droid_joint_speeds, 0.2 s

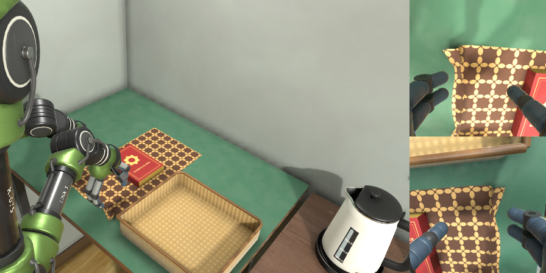R joints -37 -19 120 -28 -64 -140, 378 -68 60, 10 0 -99, -99 -1 -10, 74, tips 0 -46 145, 12 45 147, -12 45 147. L joints -36 -19 120 -28 -64 -140, 383 71 62, 10 0 -99, 99 1 10, 73, tips 0 46 145, 12 -44 146, -12 -44 146. Torso joints 693. Base. Camera -72 -659 806, 67 45 -59, 62 -78 10

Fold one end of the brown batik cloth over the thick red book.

[0.06, -0.10, 0.00, 0.11, 0.01, -0.05, 0.59, 0.000, 0.066, -0.080, 0.000, -0.059, -0.075, 0.000, -0.060, -0.075, 0.06, -0.11, 0.01, 0.11, 0.02, -0.04, 0.59, 0.000, -0.062, -0.078, 0.000, 0.060, -0.080, 0.000, 0.065, -0.079, 0.000, 0.000, 0.000, 0.00]
